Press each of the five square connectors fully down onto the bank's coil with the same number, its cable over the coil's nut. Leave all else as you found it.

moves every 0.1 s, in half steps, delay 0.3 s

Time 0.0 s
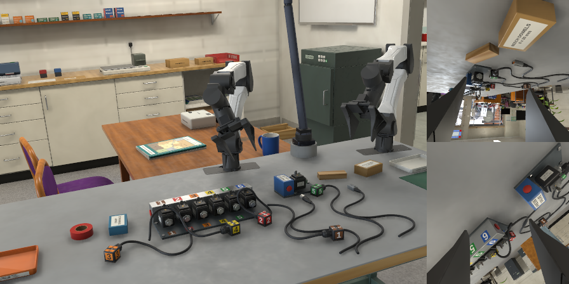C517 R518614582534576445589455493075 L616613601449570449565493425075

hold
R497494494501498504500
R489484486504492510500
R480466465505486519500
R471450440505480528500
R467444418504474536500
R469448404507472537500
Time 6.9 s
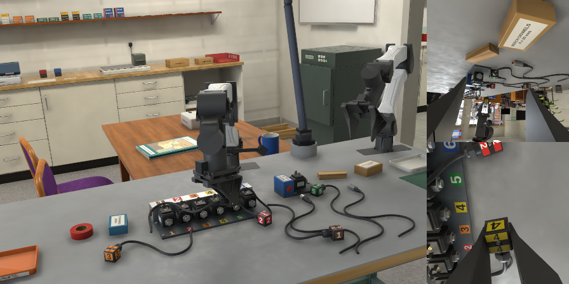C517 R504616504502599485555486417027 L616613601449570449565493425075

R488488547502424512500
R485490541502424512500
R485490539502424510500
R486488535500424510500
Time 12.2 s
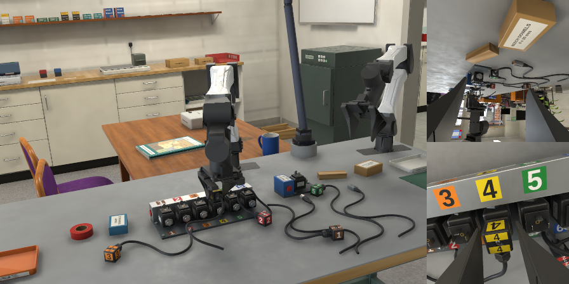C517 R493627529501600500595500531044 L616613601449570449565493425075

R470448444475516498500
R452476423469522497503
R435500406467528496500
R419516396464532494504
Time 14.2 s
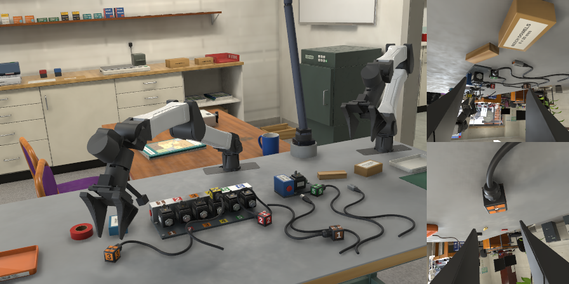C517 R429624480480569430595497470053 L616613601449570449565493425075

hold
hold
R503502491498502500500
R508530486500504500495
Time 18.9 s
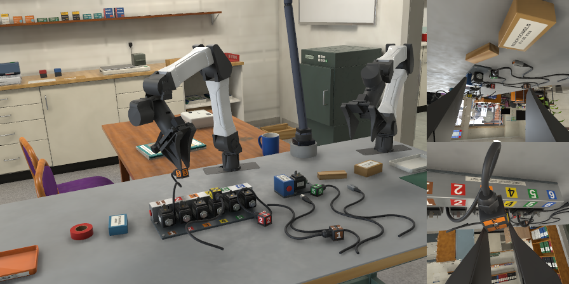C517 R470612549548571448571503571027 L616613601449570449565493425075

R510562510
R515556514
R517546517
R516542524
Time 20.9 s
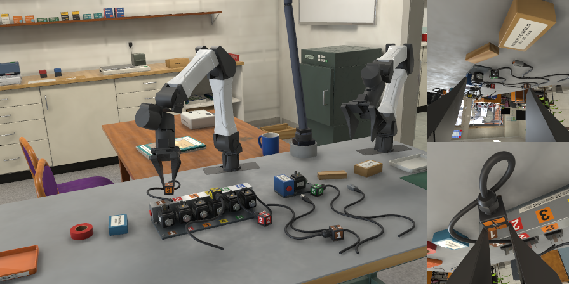C517 R455622549492584447598498482027 L616613601449570450565493425075

R490500538501590494500
R493502542501588494500
R493500542501590496500
R494502538500590498500
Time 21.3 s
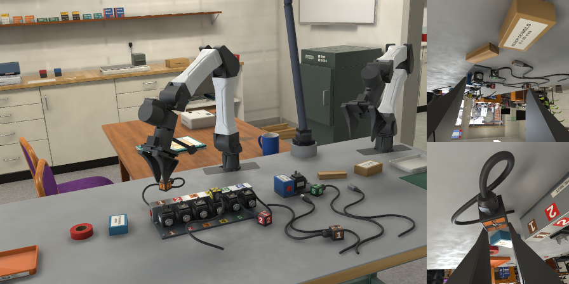C517 R451622555466585460571495430027 L616613601449570449565493425075

R493504532500588500500
R497506529500588498500
R503508530500588498500
R507510531500584500500
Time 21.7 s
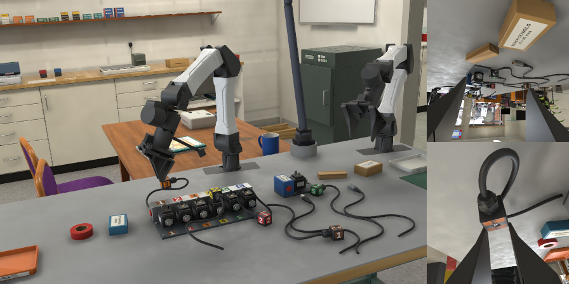C517 R449623561453587482526494404027 L616613601449570449565493425075

R506508532502574502500
R500504524503558504500
R498500514503538504500
R497498507503520504500
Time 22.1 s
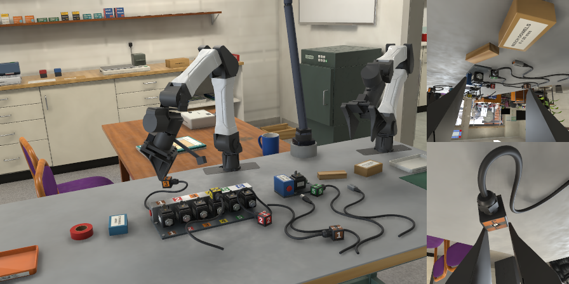C517 R450625568452587509470494405027 L616613601449570449565493425075

hold
R498498498
hold
R498500498
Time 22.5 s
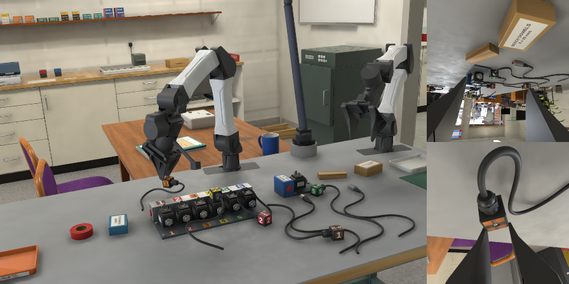C517 R451626572456587524444494417027 L616613601449570449565493425075

R500508500
R502520502502502502500
R503530506
R505536507504504499500
R505536507
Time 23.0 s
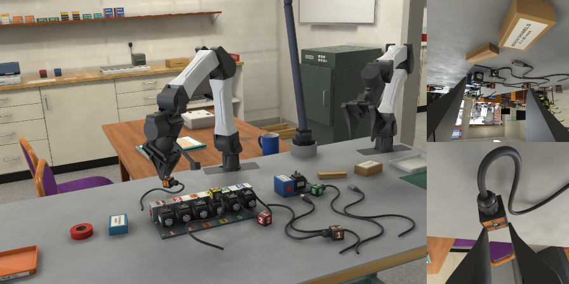C517 R451626571456587524443494418027 L616613601449570449565493425075

R503532508502504502500
R503526508502504502500
R505520503
R505518503
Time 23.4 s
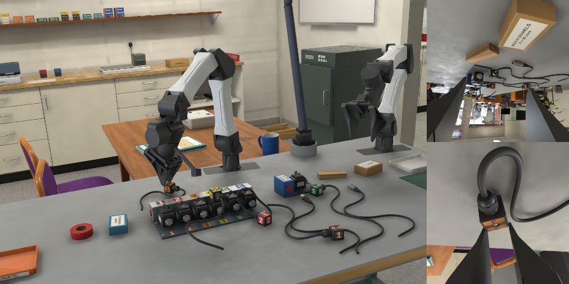C517 R451632572457587525442494419027 L616613601449570449565493425075

hold
hold
R505518503502500500517
hold
hold
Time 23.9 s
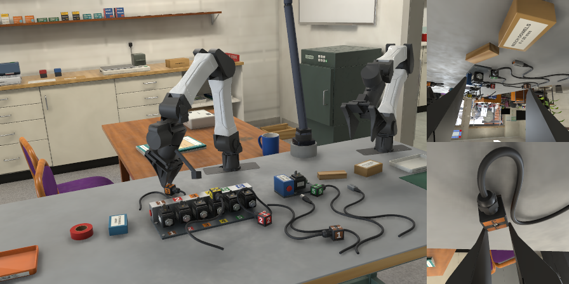C517 R451633573456586525441494420027 L616613601449570449565493425075

R502510502
R500492498
R498464490498500502500
R502440489498490498500
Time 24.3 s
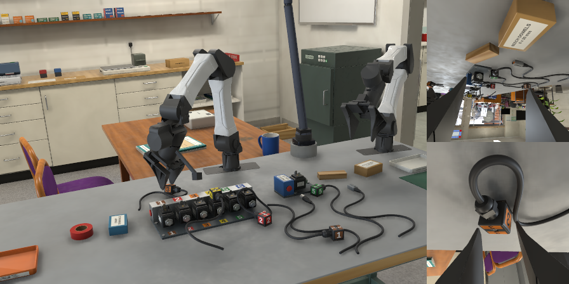C517 R452634573456586526441494420044 L616613601449570449565493425075

R509430492501476494500
R520444500511454484500
R528474509521432472500
R533498516528414465503
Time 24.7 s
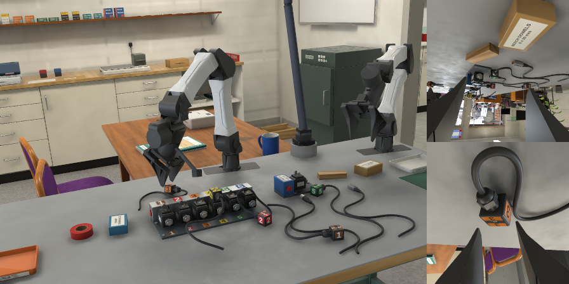C517 R452630573457587526442496419044 L616613601449570449565493425075

R534512520530402460500
R527516524530398460500
R520514523526396463500
R514512520524396465500
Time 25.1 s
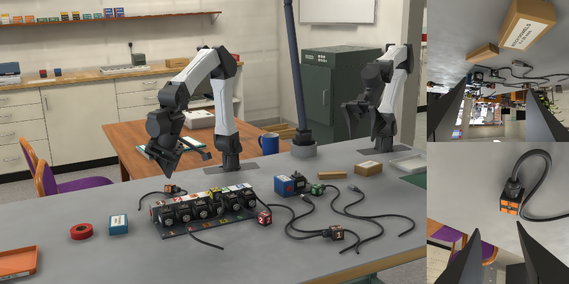C517 R457624575462590521479514403047 L616613601449570449565493425075

R507510517520394466500
R502510512517394469503
R497508505513394471500
R490510500512394474500
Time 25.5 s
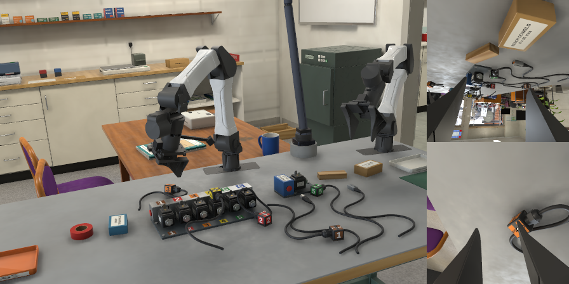C517 R460625579472595515547527416047 L616613601449570449565493425075

R486512492510392474500
R487514484506390477500
R488514476502392479500
R489516471501398482503
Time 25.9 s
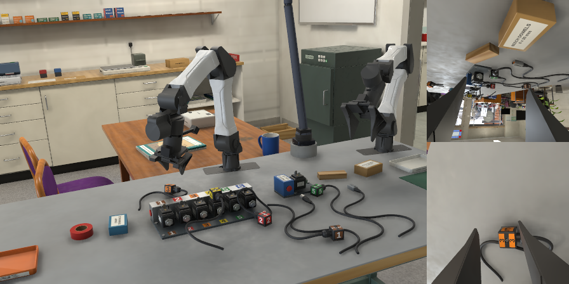C517 R459626581482598508593520469050 L616613601449570449565493425075

R491516469499406484500
R495516470498418486500
R499516472496432489500
R502514477496450490500
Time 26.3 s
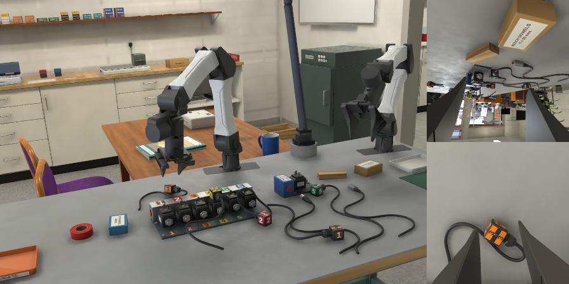C517 R456627577492600501593507537053 L616613601449570449565493425075

R503510485499466494500
R505508491499480496500
hold
hold
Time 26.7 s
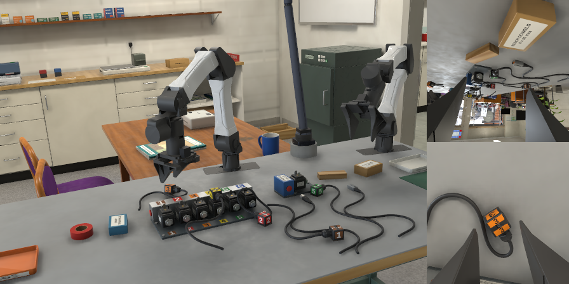C517 R455628572499600497567503574053 L616613601449570449565493425075

hold
R502504500490492504500
R500500502479486510500
R502498502467476518500
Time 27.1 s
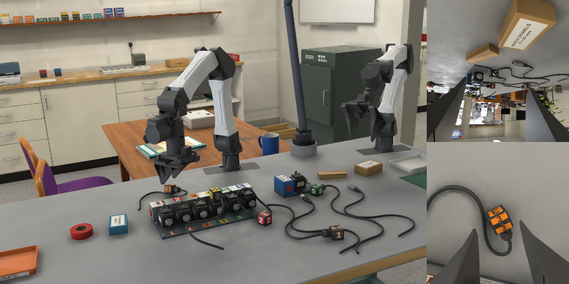C517 R455629571500600496561503579053 L616613601449570449565493425075

R500502500462470525495
R500522498473476519500
R500542498487486508495
R500546498
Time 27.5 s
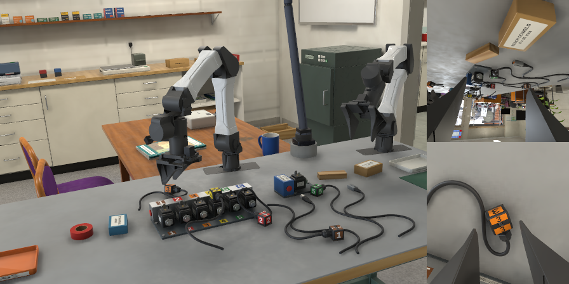C517 R455629571495599486553514583053 L616613601449570449565493425075

R502534502500498498460
R502520502502500498460
R502514502502500498473
R505514503502500498500
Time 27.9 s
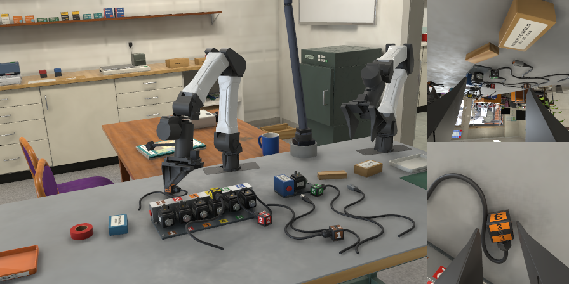C517 R455634571489596473541529586046 L616613601449570449565493425075

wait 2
R499484496500500500500
R496452489496500501500
R494420487
R495394483495500505500
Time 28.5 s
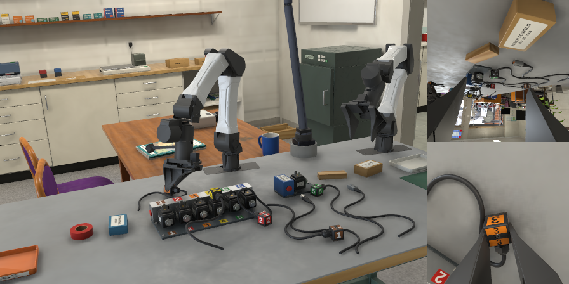C517 R455635570488595472541530586027 L616613601449570449565493425075

R496382490
R503382495
R509392492500508500500
R512402478503516495500
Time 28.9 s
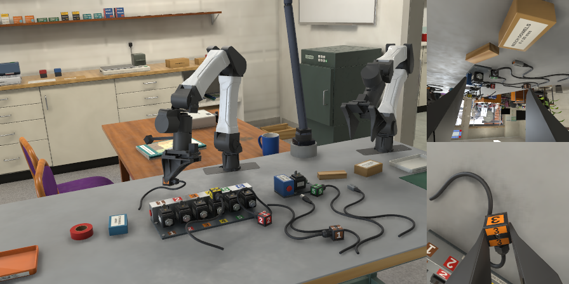C517 R454625569489596473541529586027 L616613601449570449565493425075

R519406456503524493500
R525412437501532492500
R535418423499538492500
R542428414497538492500
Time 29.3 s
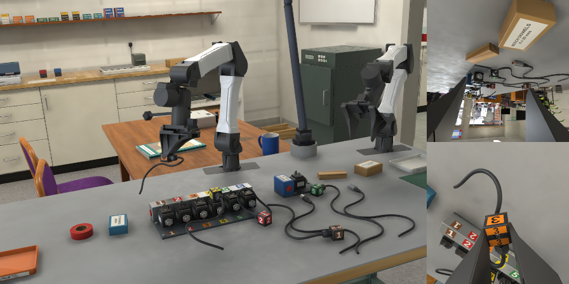C517 R456605567488596473546529584027 L616613601449570449565493425075

R549444406492536491500
R555462397488534490500
R559478384484532489500
R565490373480530487500
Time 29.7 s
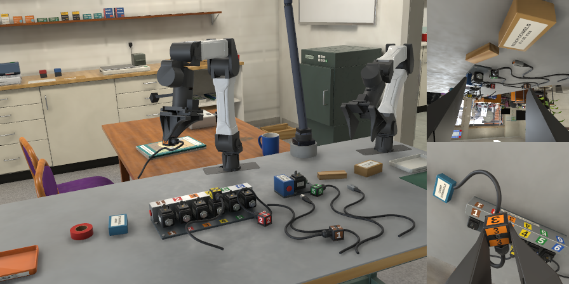C517 R462590553488596475565527571027 L616613601449570449565493425075

R573500373479528483500
R581508382481526483500
R582522388485524482500
R580538389489522482500
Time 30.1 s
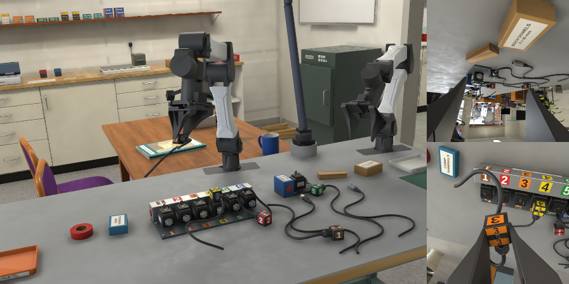C517 R474585529490593465582527550027 L616613601449570450565493425075

R565564405499518484500
R547588431512514486500
R522614466527510489500
R501628494535508492500
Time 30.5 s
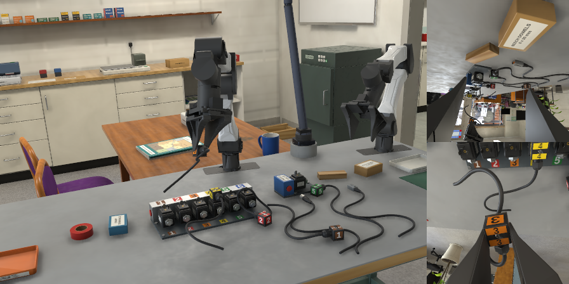C517 R487588511495590458591522535027 L616613601449570450565493425075

R492620524539504493500
R482592546538500495500
R470544558526500497500
R462508561514500498500
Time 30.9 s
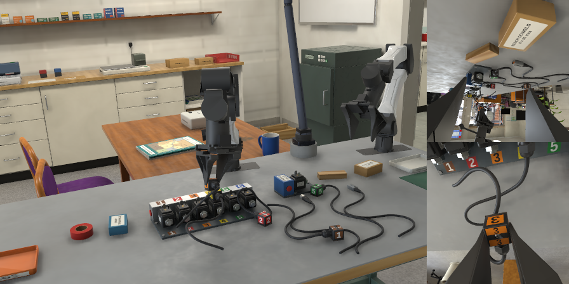C517 R491607501498595468595512529027 L616613601449570449565493425075

R461490568510502498500
R465480567510502498500
R475486563512502498500
R480498562514500498500
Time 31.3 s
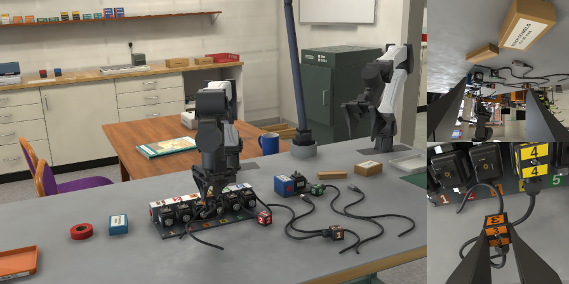C517 R487620510500599487595504531027 L616613601449570450565493425075

R487504555514500498500
R492504548516500497500
R496500537
hold
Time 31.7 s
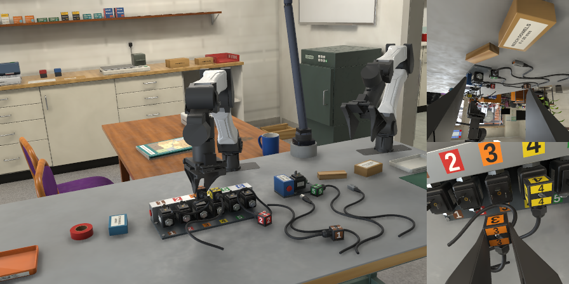C517 R482617517500599488595504531027 L616613601449570450565493425075

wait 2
R499498529510502498500
R499496529
R500498535512504500500
R501500542516504499500
R502500544516504499500
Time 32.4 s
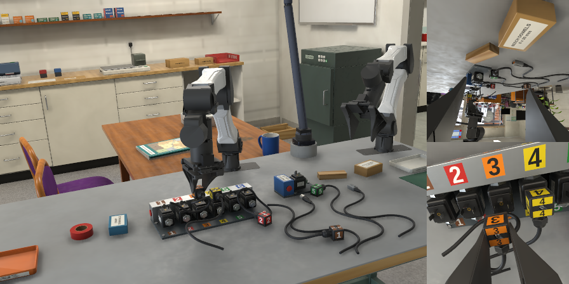C517 R481618520500599490595503531027 L616613601449570449565493425075

R501498542516502499500
hold
hold
hold
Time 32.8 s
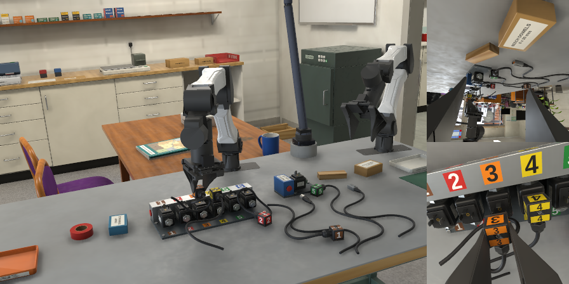C517 R481619522500600493595502530027 L616613601449570449565493425075

R499502531
R499510531514504500500
R499516531516504499500
R499520529
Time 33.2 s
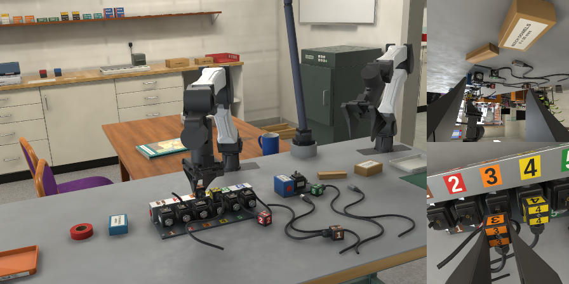C517 R481619523500600493595502530027 L616613601449570449565493425075

hold
R500518524512502500500
R502522522512502498500
R502530524516502497500
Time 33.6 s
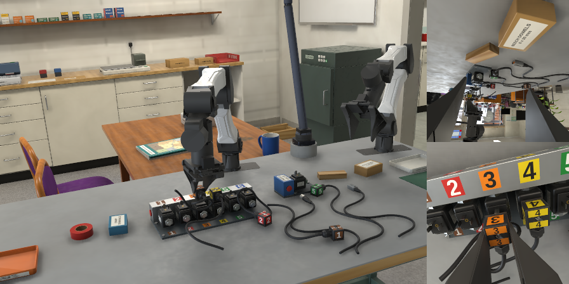C517 R481620523500600495595501530027 L616613601449570450565493425075

R504530526
hold
R503530526
hold
R503530526515502495500
R504530522
R505528519515500495500
R504526522
R502526524517500495500
R503526528519500495500
R503526530
R504530524
R505534515513500494500
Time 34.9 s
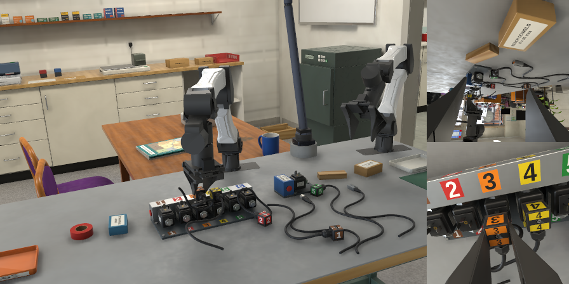C517 R482621524501600496595501530027 L616613601449570449565493425075

hold
R503534516
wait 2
R503526520
R504522522511500494500
R504518526
R503518530513500494500
R504518534517500493500
R506518532
R504520524513500496500
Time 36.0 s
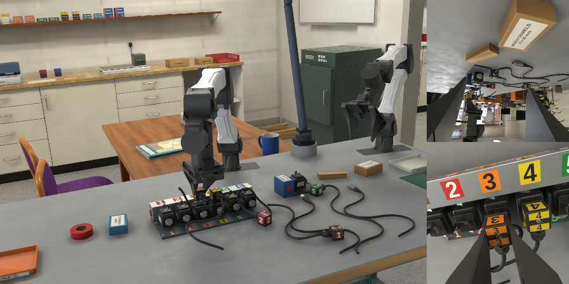C517 R482621523501600495595501530027 L616613601449570449565493425075

R505524515511500494500
hold
hold
R506544509
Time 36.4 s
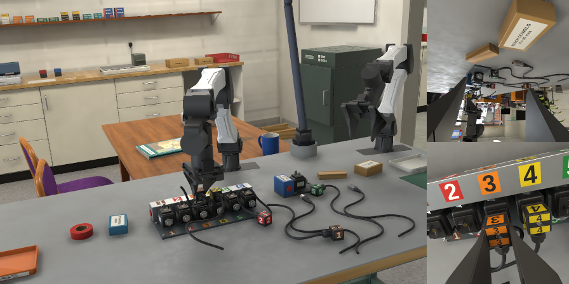C517 R482622524502600495595500530027 L616613601449570449565493425075

R509570503513500494500
R512598510519500491500
R515624516524500488500
R520644521528500485500
R522652523529502483500
R517610517522500488500
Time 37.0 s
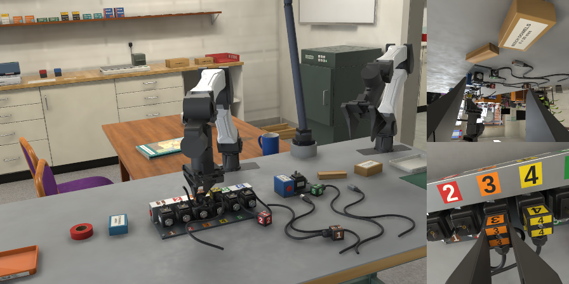C517 R482624523502600496595500530027 L616613601449570450565493425075

R512564508513500494500
R503526508506500497500
R501492504498500502500
R501480504496500503500
R494474503494500503500
R498486502496500503500
R502500500500500500500
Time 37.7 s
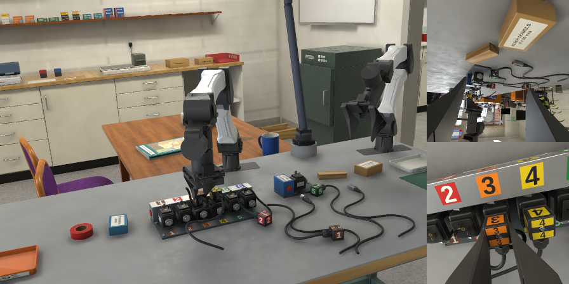C517 R482624523501600496595500530027 L616613601449570450565493425075

R498502502
hold
hold
R500502502500500500517
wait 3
R500496500
R502476500496500503500
R501448496492500503500
R508420490489498504500
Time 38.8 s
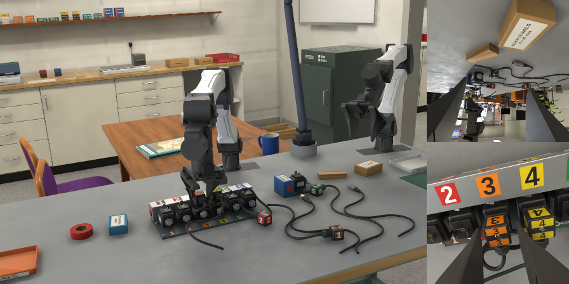C517 R482624524501600496595500530044 L616613601449570450565493425075

R520404484485496505503
R541418479483492505500
R562444473484486503500
R589488466494480499500
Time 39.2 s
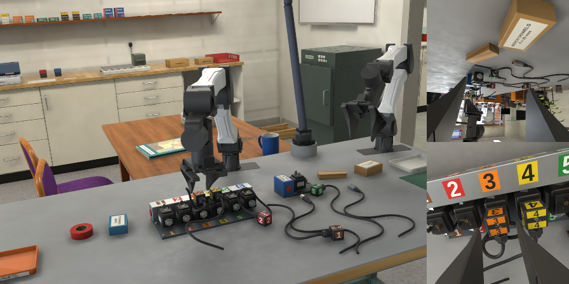C517 R483615523500600493595502531047 L616613601449570449565493425075

R611520462502476498504
R624548466510474496500
R626562476514474498500
R618564487514476500500
